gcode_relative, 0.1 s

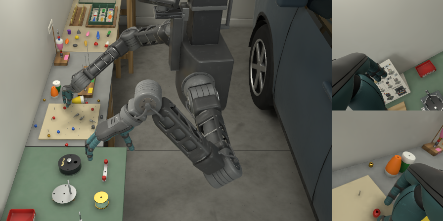R 604 -323 43, 21 10 -97, 40 -92 -1, 11, tips 15 29 124, 15 65 125, 6 43 74, -10 40 66. L 382 529 552, 0 0 -100, -100 0 0, 96, tips 15 12 123, 21 -106 124, 4 -106 125, -13 -107 122. Base. Camera 375 1339 1389, -14 -75 -65, -99 15 4

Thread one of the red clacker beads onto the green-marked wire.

T1 G91 G1 X1.6 Y1.0 Z-4.2 A0.0 B0.0 C0.0 S11.3
